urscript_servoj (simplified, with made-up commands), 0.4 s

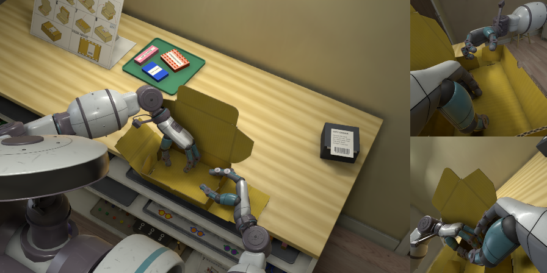R joints 12 21 -11 103 99 -39 7, 591 -53 907, 1 100 -9, 100 0 4, 43, tips 22 27 154, 30 84 155, 7 97 155. L joints 56 36 -51 87 91 -72 -43, 630 93 845, -26 -11 -96, -20 98 -6, 47, tips 22 -24 153, 30 -90 155, 6 -92 154. Torso joints 532. Base. Camera -182 -436 2206, 55 29 -78, 50 -87 3
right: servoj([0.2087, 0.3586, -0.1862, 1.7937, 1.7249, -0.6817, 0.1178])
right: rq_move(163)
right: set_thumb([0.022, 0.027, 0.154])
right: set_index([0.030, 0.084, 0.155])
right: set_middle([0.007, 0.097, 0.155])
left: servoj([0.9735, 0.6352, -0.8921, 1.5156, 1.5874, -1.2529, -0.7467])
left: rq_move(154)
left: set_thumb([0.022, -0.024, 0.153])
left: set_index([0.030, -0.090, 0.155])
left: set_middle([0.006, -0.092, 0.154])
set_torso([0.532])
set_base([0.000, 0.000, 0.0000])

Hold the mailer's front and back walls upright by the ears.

right: servoj([0.2193, 0.3356, -0.1778, 1.7672, 1.7497, -0.6952, 0.0634])
right: rq_move(194)
right: set_thumb([0.021, 0.034, 0.153])
right: set_index([0.030, 0.080, 0.155])
right: set_middle([0.006, 0.089, 0.154])
left: servoj([0.9689, 0.6246, -0.8917, 1.4863, 1.6039, -1.2587, -0.7723])
left: rq_move(186)
left: set_thumb([0.022, -0.028, 0.153])
left: set_index([0.030, -0.089, 0.155])
left: set_middle([0.006, -0.091, 0.155])
set_torso([0.530])
set_base([0.000, 0.000, 0.0001])
